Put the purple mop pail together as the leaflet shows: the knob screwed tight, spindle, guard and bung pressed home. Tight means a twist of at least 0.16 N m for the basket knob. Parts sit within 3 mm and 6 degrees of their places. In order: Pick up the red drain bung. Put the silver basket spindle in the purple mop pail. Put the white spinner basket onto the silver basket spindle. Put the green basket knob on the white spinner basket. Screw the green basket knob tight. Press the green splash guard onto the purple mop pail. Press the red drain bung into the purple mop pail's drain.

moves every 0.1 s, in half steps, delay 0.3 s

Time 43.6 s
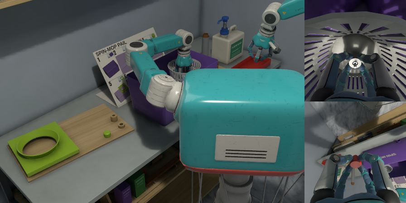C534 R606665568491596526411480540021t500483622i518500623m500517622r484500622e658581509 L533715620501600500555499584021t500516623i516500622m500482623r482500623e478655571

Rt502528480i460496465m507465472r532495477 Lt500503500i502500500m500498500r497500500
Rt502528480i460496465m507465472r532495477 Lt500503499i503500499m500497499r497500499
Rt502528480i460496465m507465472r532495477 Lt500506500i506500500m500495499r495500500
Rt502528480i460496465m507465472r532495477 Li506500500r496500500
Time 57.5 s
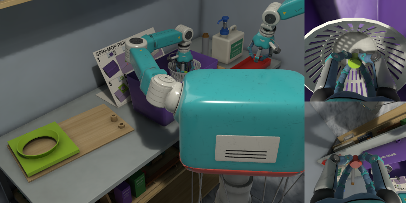C534 R606665568491596527411480540021t500483622i518500623m500517622r484500622e658581509 L533709620501600500405500530025t500518623i519500622m500480622r481500623e478651571

Rt502528480i460496465m508466473r530494479 L498506496500608500500i478498489m501527484r524498487
Rt502528480i460496465m508466473r530494479 L498506496500608500500i478498489m501527484r524498487
Rt502528480i460496465m508466473r530494479 L498506496500610500500i478498488m501527484r524498487
Rt502528480i460496465m508466473r530494479 L498506496499608503500t500480489i478498489m501527484r524498487
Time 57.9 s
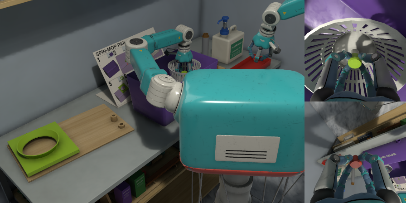C534 R606665568491596527411480540021t500483622i518500623m500517622r484500622e658581509 L533709620500600501455500589025t500518622i519500622m500480622r481500623e479651571

Rt502528480i460496465m508466473r530494479 L498506496499608503500i478498489m501527484r524498487
Rt502528480i460496465m508466473r530494479 L497506497500608500500i478498489m501527484r524498487
Rt502528480i460496465m508466473r530494479 L497506497500610500500i478498488m501527484r524498487
Rt502528480i460496465m508466473r530494479 L497506499501610502500i478498488m501527484r524498487
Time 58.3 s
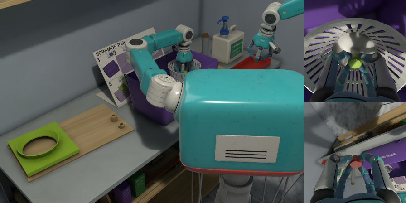C534 R606665568491596527411480540021t500483622i518500623m500517622r484500622e658581509 L533709620500600500533500595025t500518622i520500622m500480622r481500623e479652571

Rt502528480i460496465m508466473r530494479 L497506499501608502500i478498489m501527484r524498487
Rt502528480i460496465m508466473r530494479 L497506499499608503500i478498489m501527484r524498487
Rt502528480i460496465m508466473r530494479 L497506499498608501500i478498489m501527484r524498487e503498501
Rt502528480i460496465m508466473r530494479 L497504499500608500500i479498489m501527484r523498487
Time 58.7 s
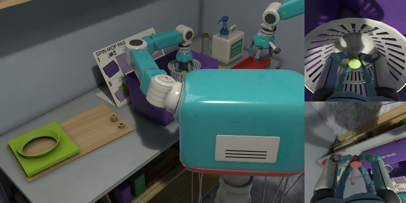C534 R606665568491596527411480540021t500483622i518500623m500517622r484500622e658581509 L533709620500600501586499551025t500518622i520500622m500480622r481500623e478653571

Rt502528480i460496465m508466473r530494479 L497504499500608500500t500481489i479498489m501527484r523498487
Rt502528480i460496465m508466473r530494479 L497506499501608502500i479498489m501527484r523498487
Rt502528480i460496465m508466473r530494479 L497504499501608502500i478498489m501527484r524498487
Rt502528480i460496465m508466473r530494479 L497504499500610500500t500480489i478498489m501528484r524498487
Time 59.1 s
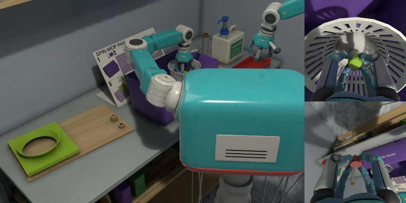C534 R606665568491596527411480540021t500483622i518500623m500517622r484500622e658581509 L533709619501600500593500464025t500518622i520500622m500480622r481500623e479652571

Rt502528480i460496465m508466473r530494479 L498504501500610500500i477498488m501528483r524498486
Rt502528480i460496465m508466473r530494479 L498504501501608502500i478498488m501528483r524498486
Rt502528480i460496465m508466473r530494479 L500504500501608502500i478498488m501528483r524498486
Rt502528480i460496465m508466473r530494479 L500504500498608501500i478498489m501528484r524498487
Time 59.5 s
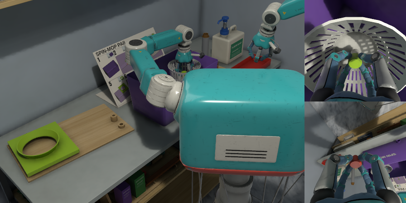C534 R606665568491596527411480540021t500483622i518500623m500517622r484500622e658581509 L533709619501600500539500408025t500518622i520500622m500480622r481500623e478653571

Rt502528480i460496465m508466473r530494479 L500504500498606501500i478498489m501528484r524498487
Rt502528480i460496465m508466473r530494479 L500504500500576500500i478498489m501528484r524498487
Rt502528480i460496465m508466473r530494479 L499504498500534500500i478498489m501528484r524498487
Rt502528480i460496465m508466473r530494479 L499504498500510500500i478498489m501528484r524498487
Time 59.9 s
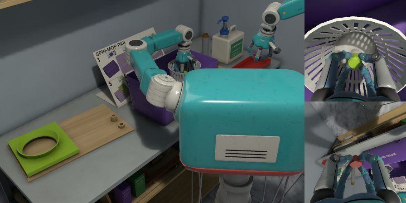C534 R606665568491596527411480540021t500483622i518500623m500517622r484500622e658581509 L533709619500600500462500408025t500518622i520500622m500480622r482500623e479653571

Rt502528480i460496465m508466473r530494479 Li478498489m501528484r524498487
Rt502528480i460496465m508466473r530494479 Lt500482490i480498490m501525486r522498489
Rt502528480i460496465m508466473r530494479 L499502498t500492496i491499496m501512495r510499496
Rt502528480i460496465m508466473r530494479 L499500498t500501500i500500501m500500501r500500501
